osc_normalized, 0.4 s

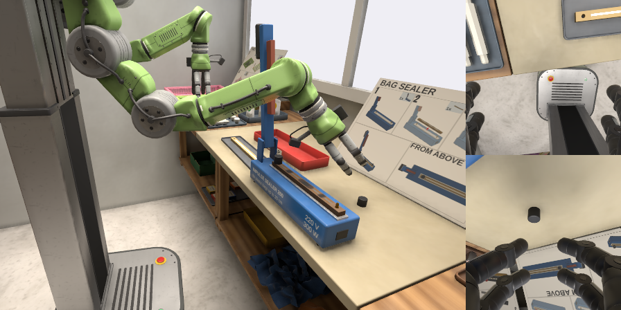R 635 -348 109, 63 -20 -75, 30 95 0, 30, tips 19 -23 146, 18 23 146, -18 23 146, -18 -23 146. L 341 186 169, 0 0 -100, 0 -100 0, 126, tips 18 74 147, 18 -74 147, -18 -74 147, -18 74 147. Base. Camera 212 -887 381, 22 89 -39, 97 -22 3

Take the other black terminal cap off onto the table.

[-0.220, 0.168, 0.198, 0.012, 0.211, 0.689, 0.45, 0.000, 0.000, 0.000, 0.000, 0.000, 0.000, 0.000, 0.000, 0.000, 0.000, 0.000, 0.000, 0.000, 0.000, 0.000, 0.000, 0.000, 0.000, -1.00, 0.000, 0.000, 0.000, 0.000, 0.000, 0.000, 0.000, 0.000, 0.000, 0.000, 0.000, 0.000, 0.000, 0.000, 0.000]
